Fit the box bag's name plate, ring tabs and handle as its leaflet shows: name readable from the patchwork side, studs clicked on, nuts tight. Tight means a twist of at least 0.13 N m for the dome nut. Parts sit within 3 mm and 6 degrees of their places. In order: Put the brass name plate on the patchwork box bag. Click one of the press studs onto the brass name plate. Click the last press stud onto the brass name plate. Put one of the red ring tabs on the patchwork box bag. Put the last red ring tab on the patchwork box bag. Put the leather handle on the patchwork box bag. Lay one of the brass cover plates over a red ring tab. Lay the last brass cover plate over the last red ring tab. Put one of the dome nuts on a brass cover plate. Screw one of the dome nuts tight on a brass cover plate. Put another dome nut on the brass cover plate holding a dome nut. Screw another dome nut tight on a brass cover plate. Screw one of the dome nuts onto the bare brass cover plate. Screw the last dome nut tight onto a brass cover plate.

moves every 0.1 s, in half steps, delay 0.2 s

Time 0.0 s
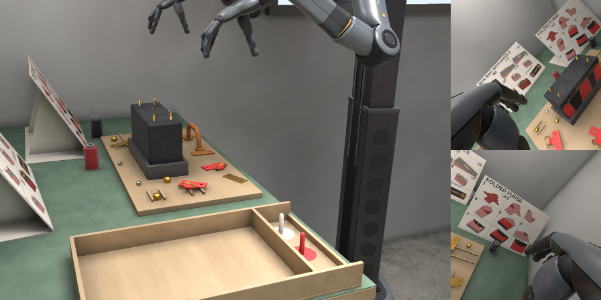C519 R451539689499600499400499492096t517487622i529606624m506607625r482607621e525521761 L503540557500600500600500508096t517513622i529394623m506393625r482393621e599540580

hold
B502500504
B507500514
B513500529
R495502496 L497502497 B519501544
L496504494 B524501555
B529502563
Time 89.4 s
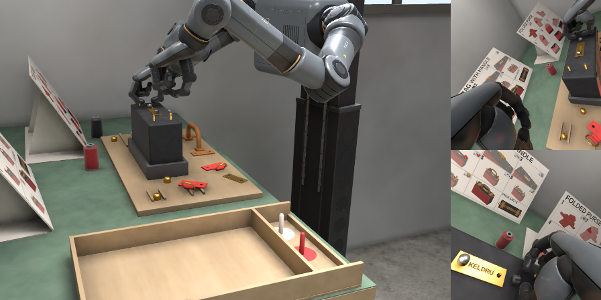C519 R442584609500600500401500487007t517530607i525563609m506544574r487540566e457568697 L471562522502600500593498463000t517462607i524448608m506456569r487459562e560556546

hold
hold
R485470509500496500500 L490498537500494500500t501500500i500501500
R466438522500492500500e478458521 L479496576500484500500i500501500
R443428544500486500500e465420559 L471500603498470499500
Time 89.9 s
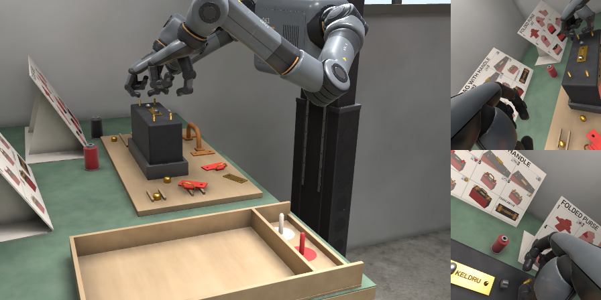C519 R440581610500600500401500486009t517529607i525564609m506544575r487540567e456567698 L470562526502600500594498466012t516474608i526434609m506456575r487460567e560557546

R424432562500480500500e475420585 L468506615500456500500
R416436574500478500500e494442590 L465516620499444502500
R416446578500478500500 L465524620499438502500
R415466576500484500500 L468530619499434502500
R421482567500490500500 L467536617499434502500
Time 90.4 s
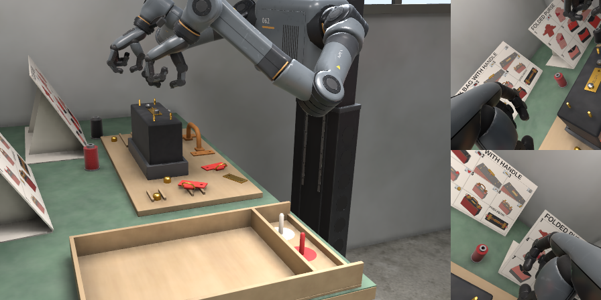C519 R423563622500600500404500472009t517529607i525564609m506544575r487540567e451551714 L462563553502600500600498499011t517473608i526435609m506456575r487460567e558566552

R451494539499494502500 L465538616499436502500
R483500512 L467538617500438500500
L468538613500446500500e431502570
L470538605499456502500e439478547
L478544582499472502500e460468515
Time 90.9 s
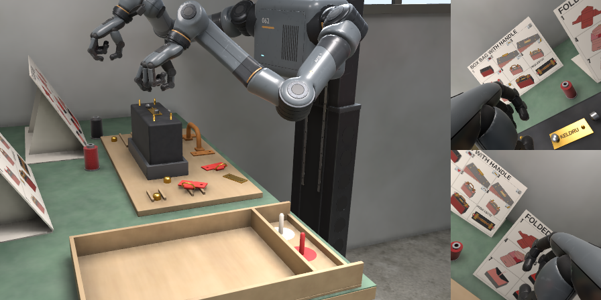C519 R407558636500600500407500463009t517529607i525564609m506544575r487540567e454547726 L453573585501600500582499557011t517473608i526435609m506456575r487460567e543572567

L485548552500488500500e480474500
L494532524e493488497
R501498498 L499510506502500501500e499496497
hold
hold
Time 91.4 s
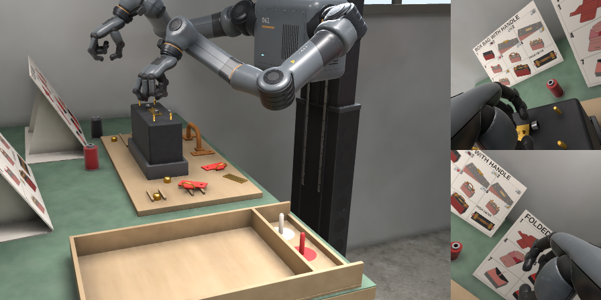C519 R407558636500600500407500463009t517529607i525564609m506544575r487540567e454547726 L447584604500600499567500574011t517473608i526435609m506456575r487460567e533567573

hold
L496502498500502500500
L493504497500506500500
L491506496500506500500
L491506496500504500500
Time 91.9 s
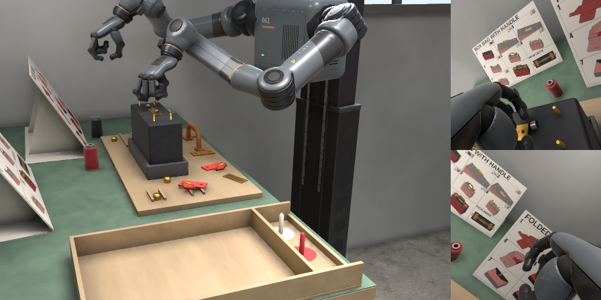C519 R407558636500600500407500463009t517529607i525564609m506544575r487540567e454547726 L447584604500600500568500574011t517473608i526435609m506456575r487460567e534567572

L490506498502506501500
L492506499
L496508498500502500500
L500510500
L500510500
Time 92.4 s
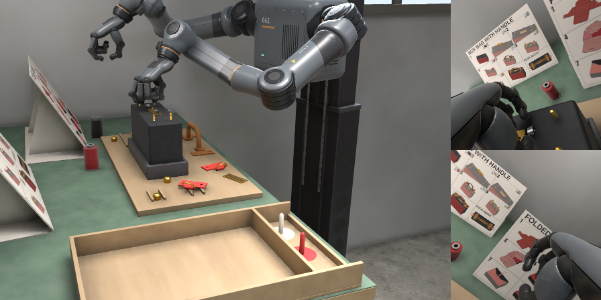C519 R407558636500600500407500463009t517529607i525564609m506544575r487540567e454547726 L445586604500600500571500570011t517473608i526435609m506456575r487460567e534566572

L500512500
L500512500
L500510500
L501508498
L501506498
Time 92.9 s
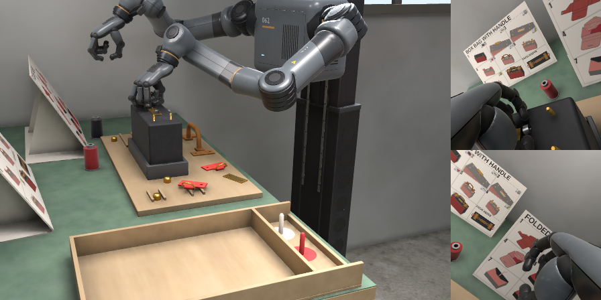C519 R407558636500600500407500463009t517529607i525564609m506544575r487540567e454547726 L444589604500600500572500570011t517473608i526435609m506456575r487460567e535567572

L500500500
hold
hold
hold
Lt499499500
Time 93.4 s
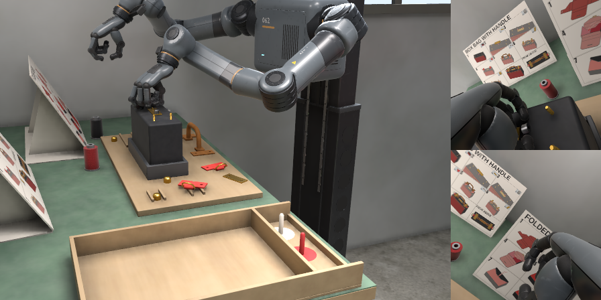C519 R408558636500600500407500463009t517529607i525564609m506544575r487540567e454547726 L444589604500600500572500570011t518473608i526435609m506456575r487460567e535568572

hold
Li500502500
Lt500496500i499505500
hold
Li500505500
Lt500498500i499505500
Lt500498500i499505500
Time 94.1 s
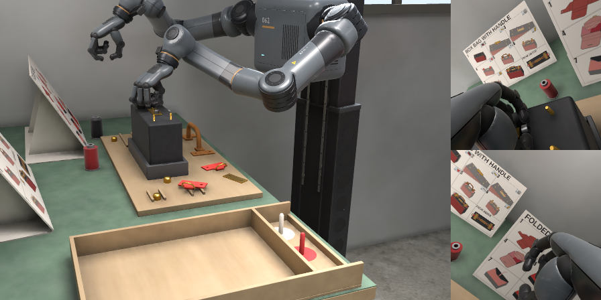C519 R408558636500600500407500463009t517529607i525564609m506544575r487540567e454547726 L444589604500600500572500570005t517470608i525439609m506456575r487460567e535568572

Lt500498500i499505500
Lt500501500i500501500
Lt501499499i500502498m500500498r500500499
Lt501497498i500502497m500500497r500500497
Lt501495498i500504498
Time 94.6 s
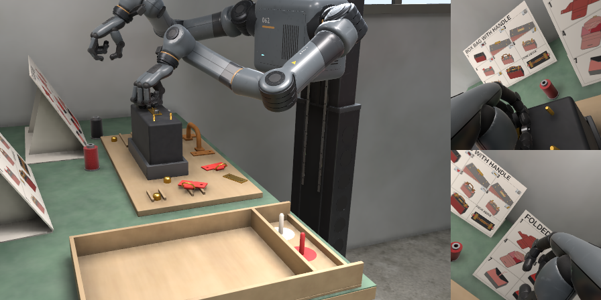C519 R408558636500600500407500463009t517529607i525564609m506544575r487540567e454547726 L444589604500600500572500570002t517469608i525444609m506456575r487460567e535568572

Lm500500497r500500497
Lm500500497r500500497
Lm500500497r500500497
Lm500500497r500500497
hold
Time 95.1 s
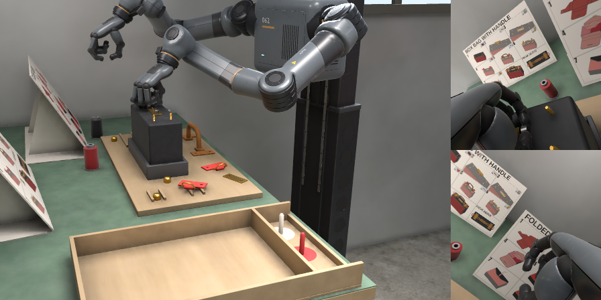C519 R407558636500600500407500463009t517529607i525564609m506544575r487540567e454547726 L444590604500600500572500570001t517468607i525445609m506456570r487460562e535568572

L503494499m500500497r500499498
L503488499
L500484500
L499480502m500499498r500499499
L500476500502500501500
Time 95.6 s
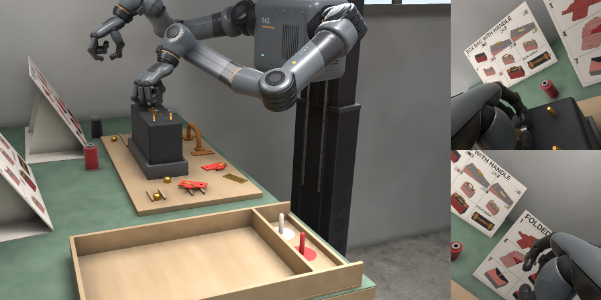C519 R407558636500600500407500463009t517529607i525564609m506544575r487540567e454547726 L445588603500600500572500570001t517468607i525444609m506456566r487459559e535567572

L500476500504502502500
L506484496502522501500
L512494492500544500500
L514498489488550497500
L512498492472546494500
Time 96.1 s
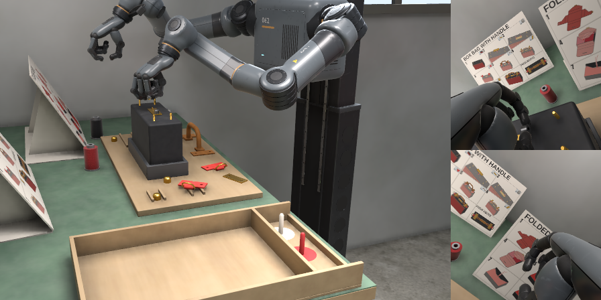C519 R407558636500600500407500463009t517529607i525564609m506544575r487540567e454547726 L445583603499600501579500561001t517468607i525444609m506455565r487458558e535566570

L508498497461540493500
L509498500456536495500
L509498500453536501500e500466476
L510500498454536504500
L512500497453534507500
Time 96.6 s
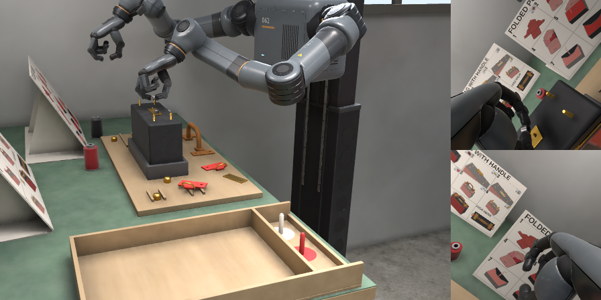C519 R407558636500600500407500463009t517529607i525564609m506544575r487540567e454547726 L448582601499595470597508523001t517468607i525444609m506455565r487458558e538561563

L512500497454534510500
L512500499455534512500
L512504499456536515500
L512504497456536520500
L513504495457534522500e531480470
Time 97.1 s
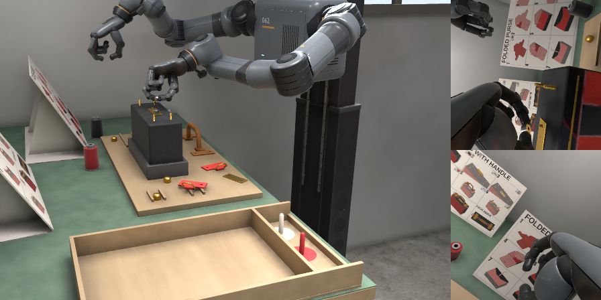C519 R407558636500600500407500463009t517529607i525564609m506544575r487540567e454547726 L450582599475572436597519483001t517468607i525444609m506455565r487458558e541554556

L516506494455524526500e519486482
L516508494454510530500e503500497
L513510495453502531500
L512510497453500531500
L510508498468500523500
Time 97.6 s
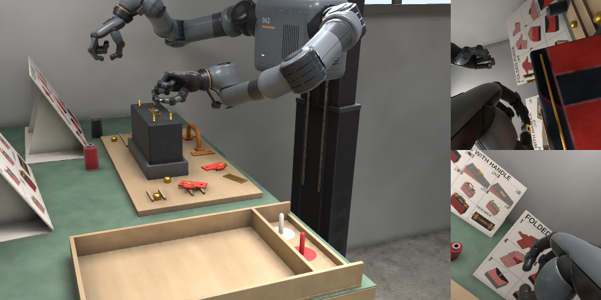C519 R408558636500600500407500463009t517529607i525564609m506544575r487540567e454547726 L453582597447530421585525453001t517468607i525444609m506455565r487458558e547551550

L504502500487500509500
hold
L500500500
hold
hold
hold
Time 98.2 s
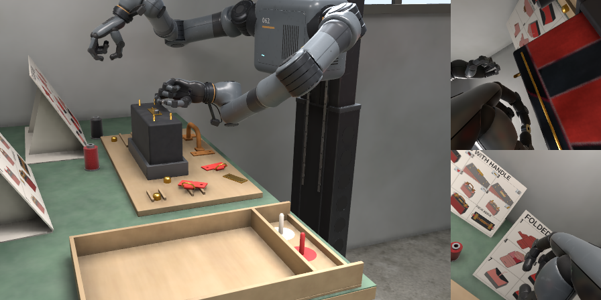C519 R408558636500600500407500463009t517529607i525564609m506544575r487540567e454547726 L455582596445507417581527448001t517468607i525444609m506455565r487458558e545553552

L498504499
L498506499
L500506500
L500506500
L500506500
L500506500
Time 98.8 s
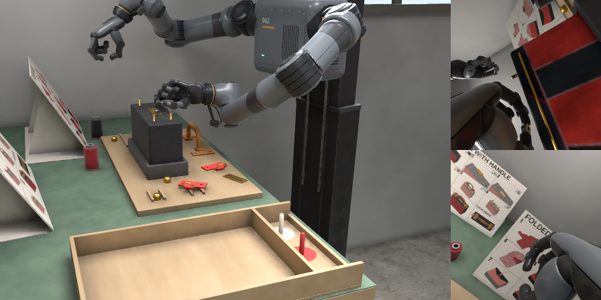C519 R407558636500600500407500463009t517529607i525564609m506544575r487540567e454547726 L454583596445507417581527448001t517468607i525444609m506455565r487458558e545554553

L501506498
L501506498
L500506500
L502504501
L502504501
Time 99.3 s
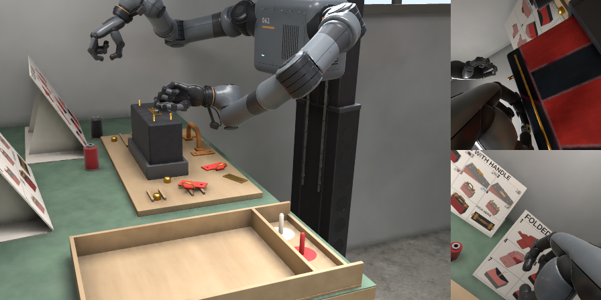C519 R407558636500600500407500463009t517529607i525564609m506544575r487540567e454547726 L454585596445507417581527448001t517468607i525444609m506455565r487458558e545555553

L500504500
L500506500
hold
L500500500t501498500
Lm500500501
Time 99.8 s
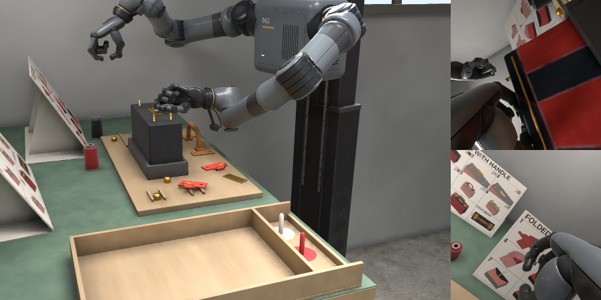C519 R408558636500600500407500463009t517529607i525564609m506544575r487540567e454547726 L455586596445507417581527448001t517468607i525444609m506455565r487458558e545555553

Lt501497499
hold
hold
hold
hold
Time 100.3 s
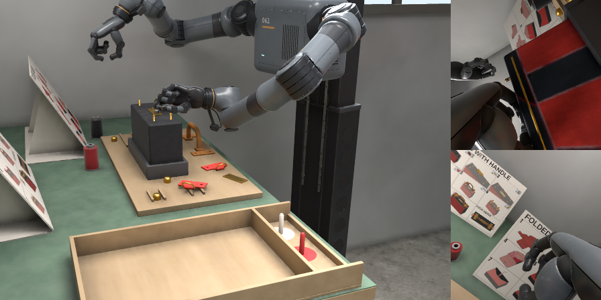C519 R408558636500600500407500463009t517529607i525564609m506544575r487540567e454547726 L454586596445508417581527448001t516468607i525445609m506455566r487458558e545555553

Lt501499499i500502499
Lt500501500i500499500
hold
Lt500502500i500498500
Lt500502500i500498500
Lt500503500i500497500
